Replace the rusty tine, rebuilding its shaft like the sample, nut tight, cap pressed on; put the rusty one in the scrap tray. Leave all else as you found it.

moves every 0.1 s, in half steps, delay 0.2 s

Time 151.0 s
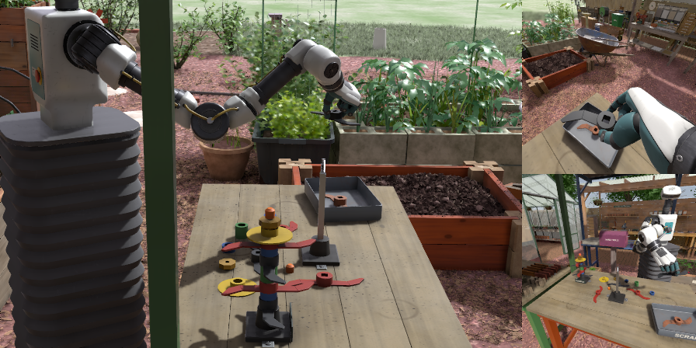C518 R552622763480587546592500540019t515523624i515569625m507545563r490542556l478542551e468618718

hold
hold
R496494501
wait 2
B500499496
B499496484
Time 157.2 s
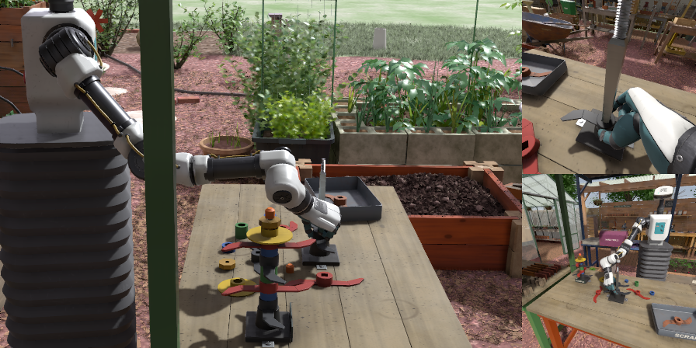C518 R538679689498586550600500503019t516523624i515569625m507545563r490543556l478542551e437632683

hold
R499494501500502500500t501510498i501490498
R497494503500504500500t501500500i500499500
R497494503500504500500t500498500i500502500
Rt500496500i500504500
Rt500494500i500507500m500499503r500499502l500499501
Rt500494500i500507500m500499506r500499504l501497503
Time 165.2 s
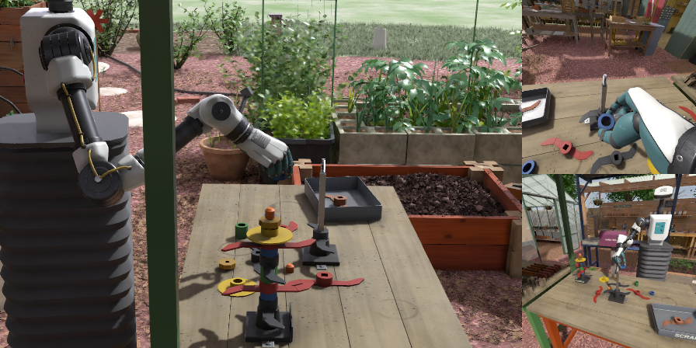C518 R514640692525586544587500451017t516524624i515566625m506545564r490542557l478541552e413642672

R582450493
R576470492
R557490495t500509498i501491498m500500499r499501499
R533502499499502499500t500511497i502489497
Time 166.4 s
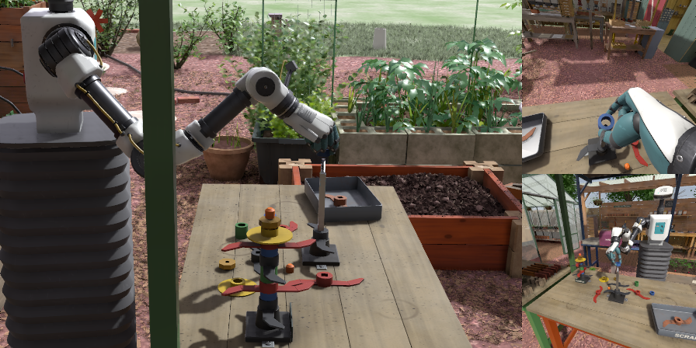C518 R538626689525587543587500451017t515524624i515566625m506545563r490543556l478542551e439631685

R497522503
R497530500
R497536500
R497542500
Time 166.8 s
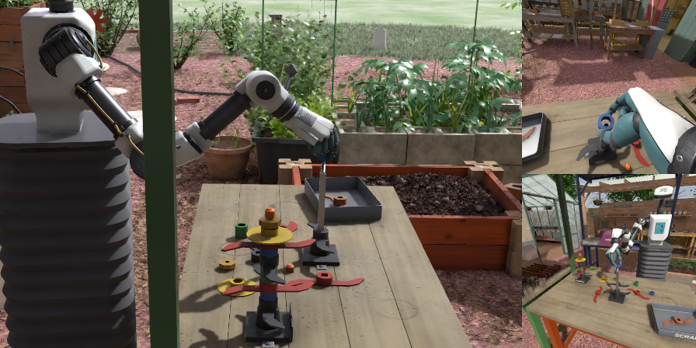C518 R538629689525587543587500451017t516524624i515566625m506545563r490543556l478542551e438632685

R497544503
R497540503
R497544503
R497558503
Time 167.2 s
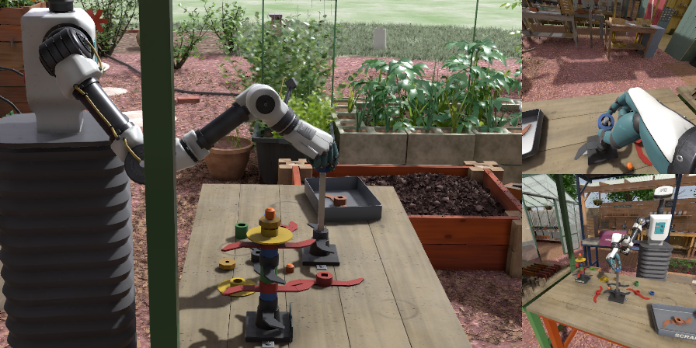C518 R538637689525587543587500451017t516524624i515566625m506545563r490543556l478542551e434635685

R497578503
R499590501
R497596500
R497592500
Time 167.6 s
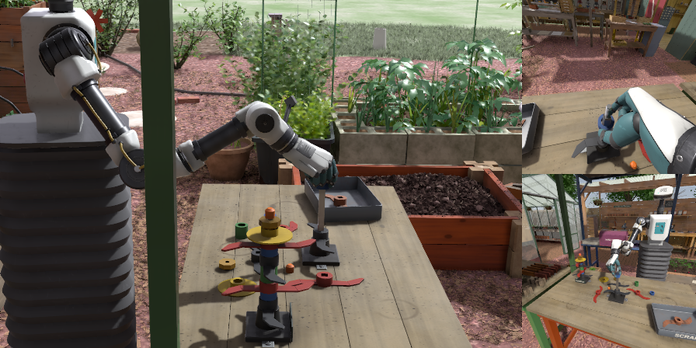C518 R538649689525587543587500451017t516524624i515566625m506545563r490543556l478542551e430639687

R497578503
R497558503
R497538503
R497524503
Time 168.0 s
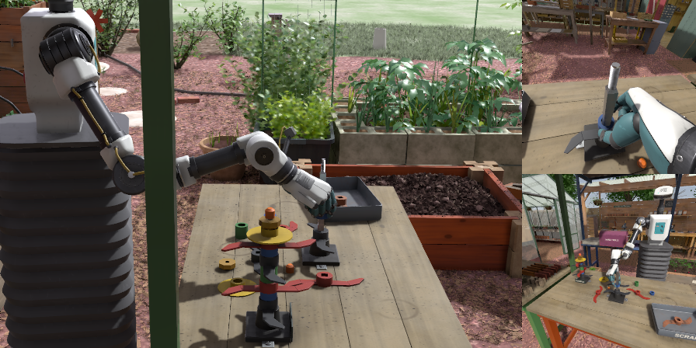C518 R538667689525587543587500451017t516524624i515566625m506545563r490543556l478542551e426643689

R497514503
R499506501
hold
hold
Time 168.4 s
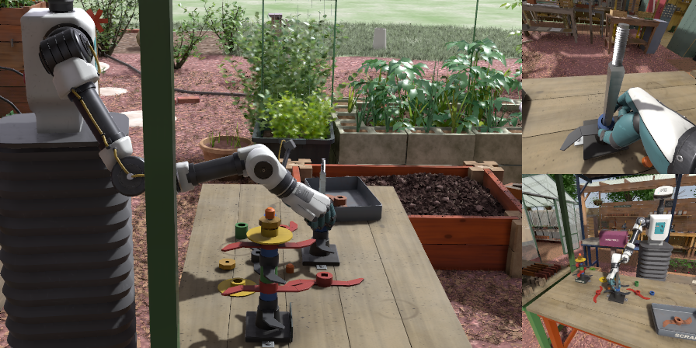C518 R538674689525587543587500451017t516524624i515566625m506545563r490543556l478542551e425644690

Rt500506499i501495499
Rt500502500i500498500
R499500501t500499500i500501500
Rt500497500i500503500
Rt500495500i500505500
Rt499492500i500510500m500499505r500499502l500498502
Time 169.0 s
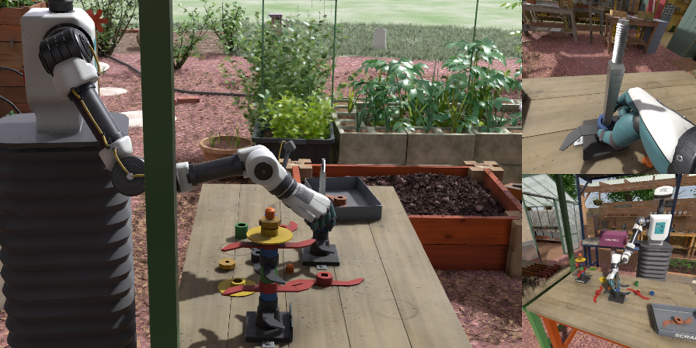C518 R538674689525587543587500451019t516522625i515567625m506545563r490543556l478542551e425644690

Rt499495500m500498507r500498506l500499503
Rt499498500m500498508r500499505l501498506
R496494501m500500506l500499504
R493494501r500500502
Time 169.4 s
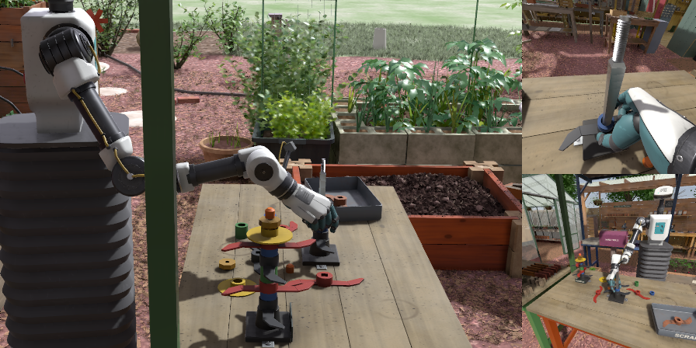C518 R539674689525587543587500451029t515516625i515577625m506543569r490541560l478541553e425644690

R493494501m500501502r500500502l500500502
hold
Rr500500502
Rl501500501
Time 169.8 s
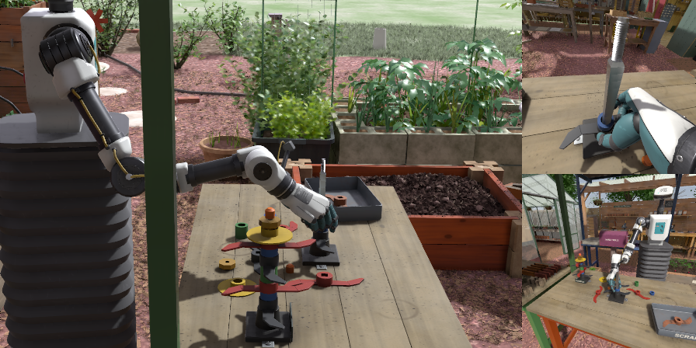C518 R538674689525587543587500451030t515516625i515577625m506544574r490541563l478540557e424644690

hold
R494490494r500499501l500500501
R486476477
R479470456500506500500t500499500i500501500r500499501
R481480438500520500500
R485498425500532500500
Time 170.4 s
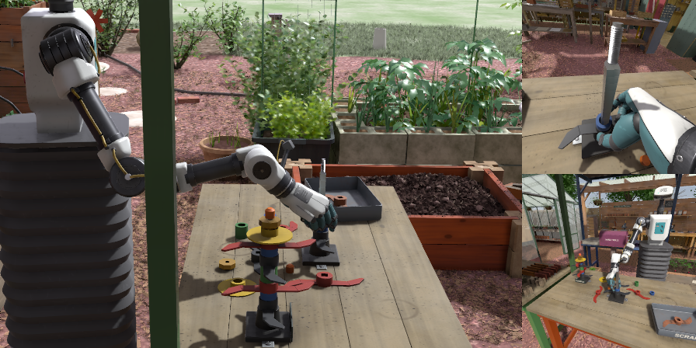C518 R537673688525587543587500451030t515516625i515577625m506544574r490541565l478540559e424644688

R492510424500540500500
R495516424500542500500
R498518426500542500500
R497516431500538500500
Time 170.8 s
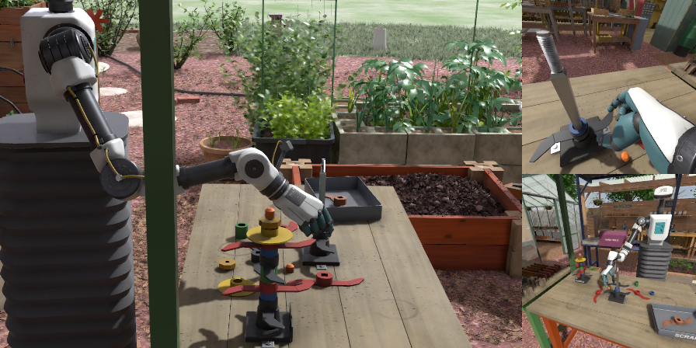C518 R535672674532587538577500436031t515515625i515578625m506544574r490540566l478540559e420643682

R497514439500534500500
R498516455500526500500
R500518472497516500500
R502518487
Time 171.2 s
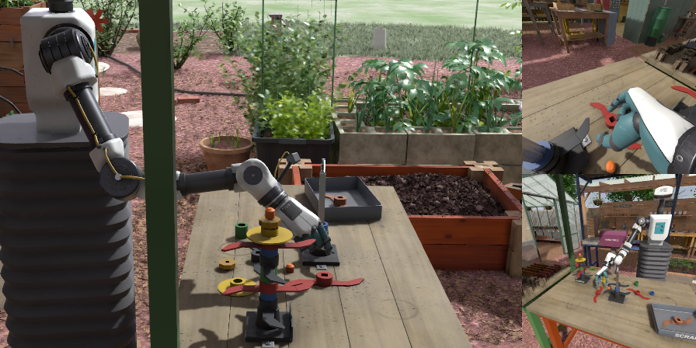C518 R534676659541586529558500418031t515515625i515578625m506544574r490540566l478540559e420642680

R500510497500502500500
hold
hold
R503512494
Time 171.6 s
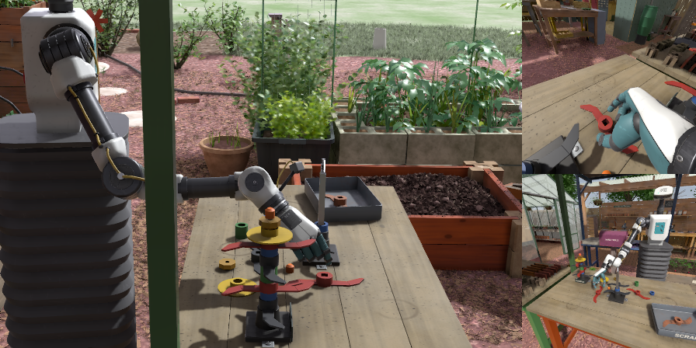C518 R535679655543587526552500414031t515515625i515578625m506544574r490540566l478540559e422642681

R509530489
R510540490
R507538493
R503532497
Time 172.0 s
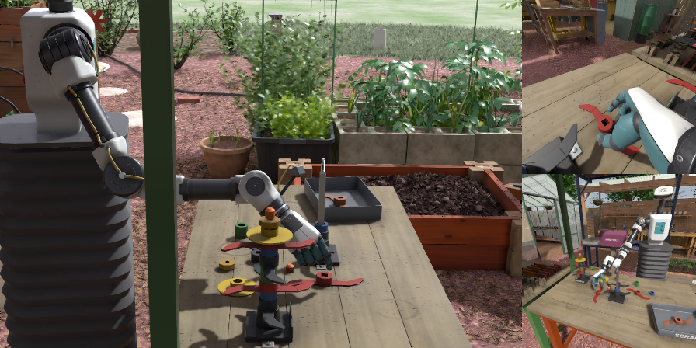C518 R536682654543587526551500414031t515515625i515578625m506544574r490540566l478540559e423641682

R499528501t500506500i500495500
R497516503
R497506500i500495500
R497498500t500505500i500495500
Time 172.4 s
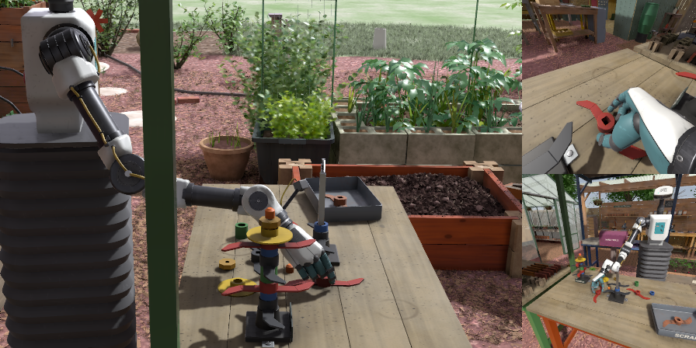C518 R537690653543587526552500414029t515516625i515577625m506544574r490540566l478540559e426641684

R499500501t500505500i500495500
Ri499500500
Rt500501500i500498500
R497496503t500509498i501490498m500500499r500500499l501500499
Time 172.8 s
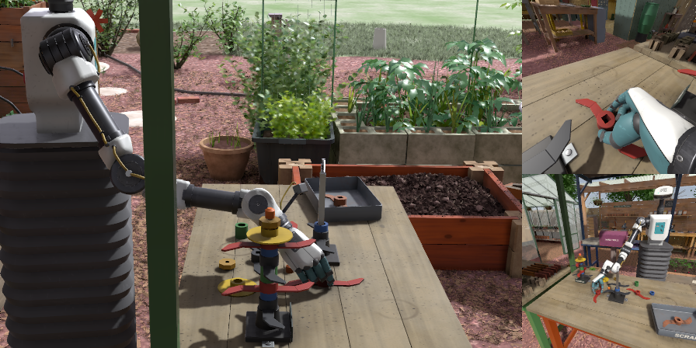C518 R537691652543587526552500414020t515523625i515572626m506544574r490540566l478540559e426641684

Rt501517496i502482496m500500497r500500497l501500498
Rt502521494i503478494l501500497
R497482503m500500497r500500497
R497458503t502522494i503478494m500500497r500500497l501500498
R498428510499500499500m500500497l501501498
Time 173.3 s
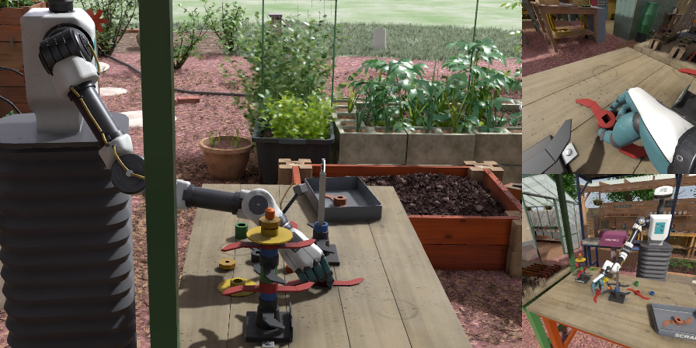C518 R537692653543587526551500414018t515525624i515571625m506544571r490540564l479540557e426641684

R497402520m500500497r500500497l500500498
R497390534
R498382544500498500500m500500497r500501497l500500498
R498382549
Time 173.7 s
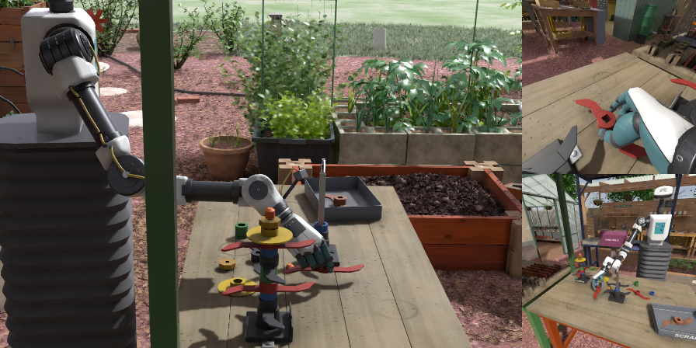C518 R537681654543587525551500414018t515525625i515571625m506544568r490540561l479540555e424641682

R498380549500496500500m500500497r500501498l500501498
R498382549
R498382549500496500500
R498380552m500501499r500501499l500501499
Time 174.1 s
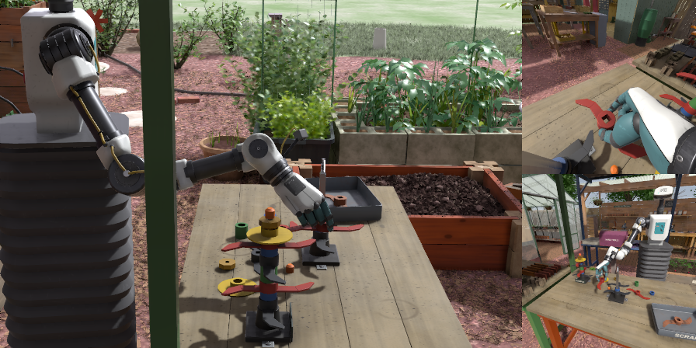C518 R537659663543587526552500415018t515525625i515571625m506544565r490541558l478540552e426640682

R497380551
R497384551500498500500
R498384552500496500500r500502499
R498412561
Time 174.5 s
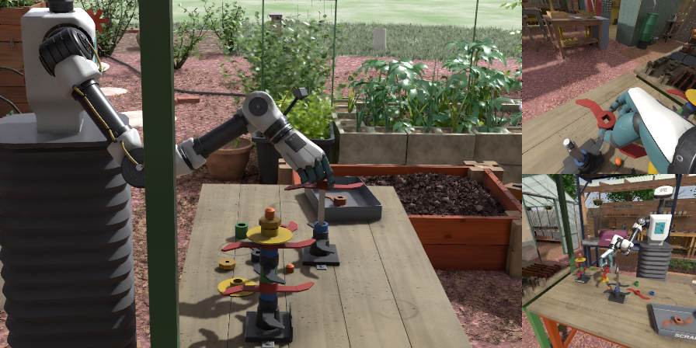C518 R537637672542587526553500416018t515525625i515571625m506545563r490542557l478542551e433637687

R496456571500496500500
R496498568
R497514548
R497514523500498500500
